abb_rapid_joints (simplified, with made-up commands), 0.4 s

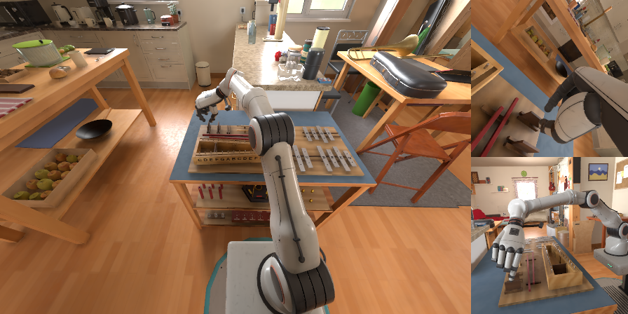R joints -14 46 53 24 71 -113, 788 320 820, 26 9 -96, 4 99 10, 6, tips 22 47 176, 23 87 178, 8 62 105, -14 57 94, -30 56 84. Torso joints 284. Base. Head 0 48. Camera 21 157 1349, 67 0 -74, 0 -100 0
MoveAbsJ [-13.5,46.1,53.0,23.5,71.2,-113.2], v10, fine, tool0;
g_MoveTo 6.1;
Set_thumb [21.8,46.7,176.1];
Set_index [23.0,86.8,178.0];
Set_middle [8.4,61.6,105.1];
Set_ring [-14.0,57.3,93.7];
Set_little [-30.1,55.8,84.4];
Set_torso [283.6];
Set_base [0.0,0.0,0.0];
Set_head [0.1,47.9];

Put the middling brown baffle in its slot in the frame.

MoveAbsJ [-13.5,45.9,54.2,24.4,69.8,-113.2], v20, fine, tool0;
g_MoveTo 6.6;
Set_thumb [21.7,47.2,176.1];
Set_index [22.6,86.5,178.1];
Set_middle [8.3,61.6,105.2];
Set_ring [-14.0,57.3,93.9];
Set_little [-30.5,56.0,83.6];
Set_head [0.2,48.0];
